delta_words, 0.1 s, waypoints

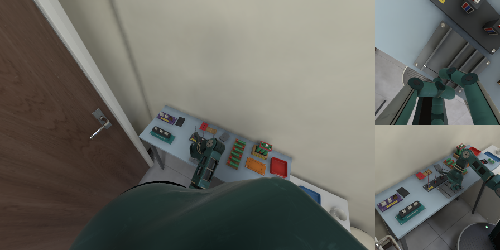R 62 771 309, 3 100 8, 93 1 -38, 14, tips 0 22 123, 10 6 152, -10 6 153. Base. Head -35 55. Camera 824, 0 82 57, 100 0 0

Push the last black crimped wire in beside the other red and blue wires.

R left 2 down 15 near 9 tipnear 2 cw 5 tipleft 7 close 1t500500501i500500500m500500499 B500500500 E503500
